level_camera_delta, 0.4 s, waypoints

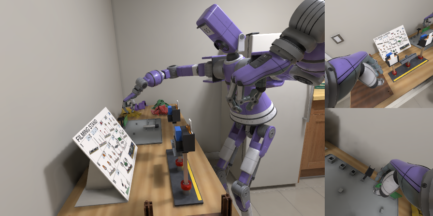R -261 330 1246, 0 100 -1, -100 0 -2, 22, tips 15 28 125, 24 65 126, 6 65 125, -10 40 66. L 203 123 443, 2 97 26, 100 0 -6, 13, tips 15 -33 124, 24 -60 126, 6 -61 125, -10 -40 66. Base. Camera 1283, -2 25 97, 100 6 0

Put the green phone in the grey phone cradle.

R434553610501499500501t500500500m500500500r500500499 L500500500500500500499i500499500r500500500 B500500500
